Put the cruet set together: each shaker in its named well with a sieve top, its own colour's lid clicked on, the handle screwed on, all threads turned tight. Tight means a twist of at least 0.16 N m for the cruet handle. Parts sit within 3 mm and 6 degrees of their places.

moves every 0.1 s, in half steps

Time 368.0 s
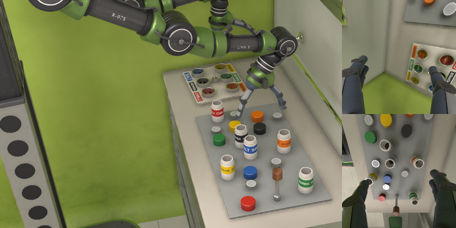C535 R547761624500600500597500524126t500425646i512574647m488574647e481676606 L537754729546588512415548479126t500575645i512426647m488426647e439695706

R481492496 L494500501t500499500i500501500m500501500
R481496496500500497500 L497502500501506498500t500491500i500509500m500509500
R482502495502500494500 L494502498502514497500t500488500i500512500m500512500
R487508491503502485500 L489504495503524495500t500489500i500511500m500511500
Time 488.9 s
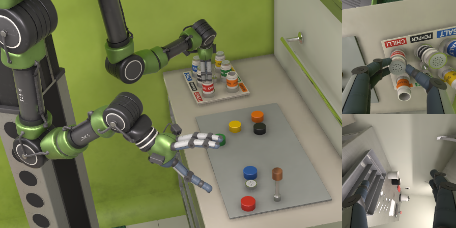C535 R502710500591520464519402492126t500425646i512574647m488574647e384726550 L507787726500600500506500600026t500520643i512477646m488477646e436727652

hold
Lt500486495i500514495m500515495
Lt500499500i500501500m500501500
L496502499500502500500t500501500i500499500m500499500
Lt500502500i500497500m500497500
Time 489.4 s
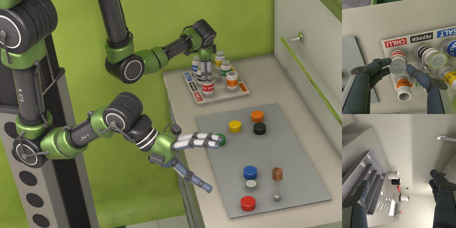C535 R502710500591520464519402492126t500425646i512574647m488574647e384726550 L507787726500600500506500600030t500523644i512476646m488475646e436727652

Lt500503500i500496500m500496500
Lt500507500i500493500m500493500
Lt500509501
L497494498t500507501m500496500
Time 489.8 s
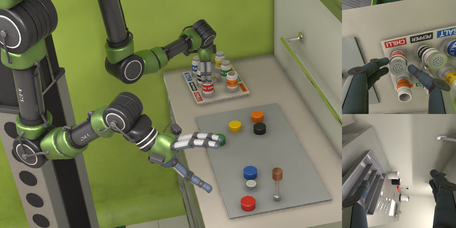C535 R502710500591520464519402492126t500425646i512574647m488574647e384726550 L507787726499600500507500600042t500529644i512470646m488469646e436727652

L499474494
L500454483
L508452447500508497500
L514466407500516497500
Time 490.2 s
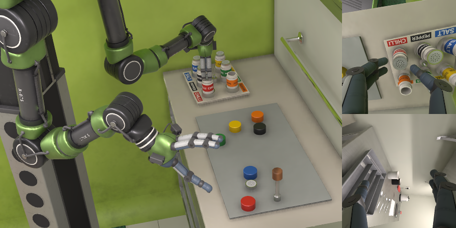C535 R502710500591520464519402492126t500425646i512574647m488574647e384726550 L507782723500600500508500600047t500533645i512468646m488468646e434727651

L520488375500524500500
L522502361500526500500
L523510360500528500500
L523514360498528499500
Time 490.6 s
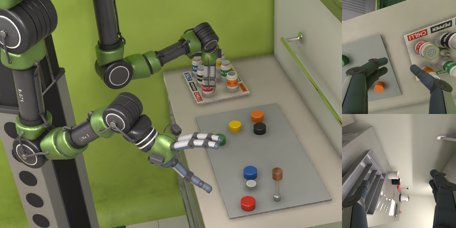C535 R502711499591520464519402492126t500425646i512574647m488574647e384726550 L511780702500600501522499598047t500533645i512468646m488468646e426727646

L523516360497528500500
L524514361498528499500
L526514359498528499500
L524514358498528499500
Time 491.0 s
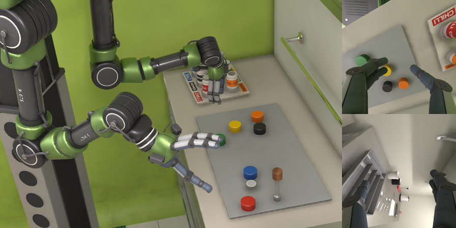C535 R502710500591520464519402492126t500425646i512574647m488574647e384726550 L516782679500600501537499593047t500533645i512468646m488468646e420726646

L522516357497528500500
L524516358497528500500
L524516358499528502500
L525514356498528499500
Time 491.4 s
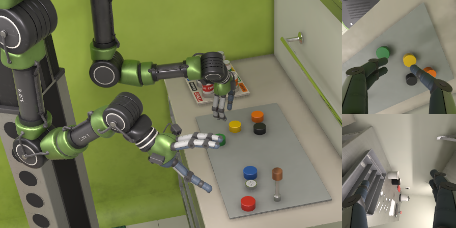C535 R502710500591520464519402492126t500425646i512574647m488574647e384726550 L520785655500600501552499585047t500533645i512468646m488468646e422727649

L525514356498528499500
L525514356498528499500
L525514356497528500500
L525514356499528502500
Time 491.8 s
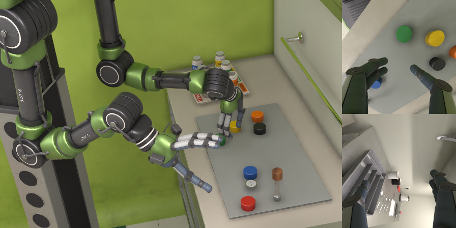C535 R502710500591520464519402492126t500425646i512574647m488574647e384726550 L524787632500600501565499576047t500533645i512468646m488468646e430727649

L525514356497528500500
L524514358498528499500
L524514358498526499500
L523512362498526499500
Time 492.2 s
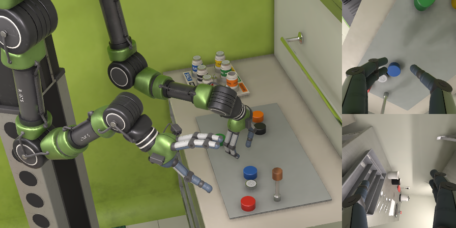C535 R502711500591520464519402492126t500425646i512574647m488574647e384726550 L528789611500600501575499566047t500533645i512468646m488468646e440726642

L522514374499524502500
L517516392499522502500
L511522422500516500500
L506524450498510499500
